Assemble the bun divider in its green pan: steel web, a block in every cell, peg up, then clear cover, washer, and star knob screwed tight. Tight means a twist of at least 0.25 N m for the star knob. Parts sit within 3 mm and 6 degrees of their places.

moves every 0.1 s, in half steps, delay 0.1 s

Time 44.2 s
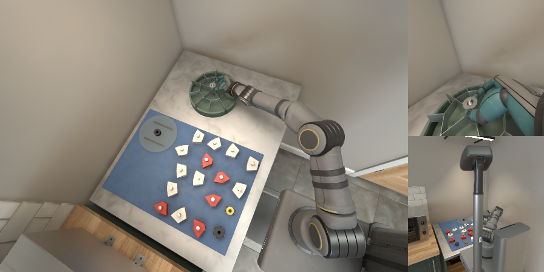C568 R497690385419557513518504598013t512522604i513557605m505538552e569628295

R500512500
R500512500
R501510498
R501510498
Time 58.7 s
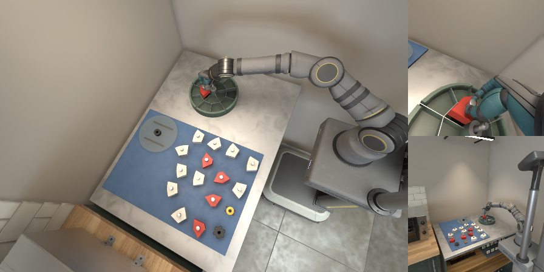C568 R486689384486598489441500580004t513528605i513551605m506538555e585632349

hold
hold
R502502501503498499500
R501506503503498497500
R499508502
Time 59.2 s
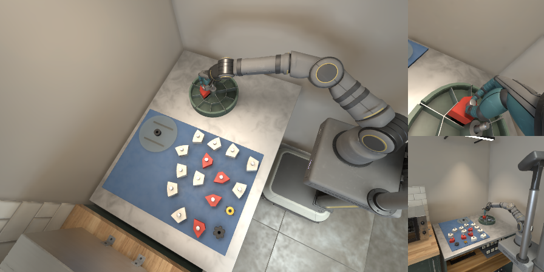C568 R486690384486598489440500580004t513528605i513551605m506538555e585632350

R499512502
R499512502
R502514501
R502514501
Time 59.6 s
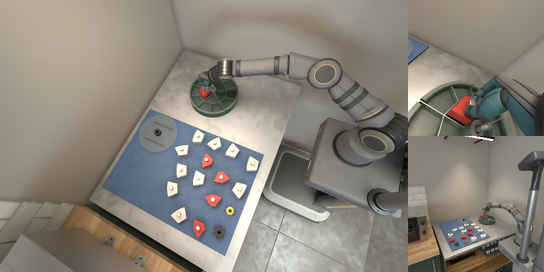C568 R486691384487599490440500580004t513528605i513551605m506538555e585633349

R502514501
R502512501
R500512500
R500514500
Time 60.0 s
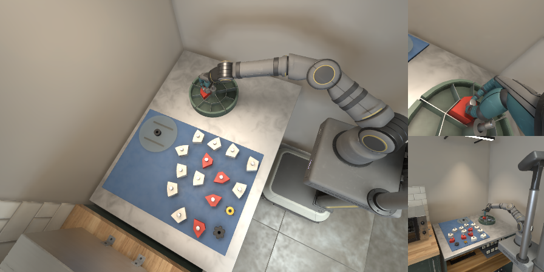C568 R486694384487599490440500580004t513528605i513551605m506538555e584634349

R500514500
R502514501
R502514501
R502512501
